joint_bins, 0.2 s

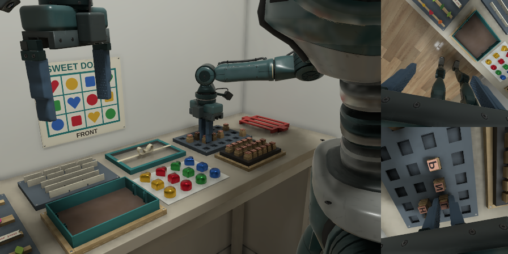R joints 4 49 -13 90 49 -84 -52, 383 -434 30, 1 0 -100, -87 49 -1, 17. L joints 88 47 -83 120 -89 95 -107, 384 162 295, 0 0 -100, 0 -100 0, 110. Torso joints 508. Base. Camera 91 515 398, 32 -89 -32, -94 -34 -1

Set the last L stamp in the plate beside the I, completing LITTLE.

128 131 130 134 131 123 131 0 128 128 128 128 128 128 128 255 128 128 128 128
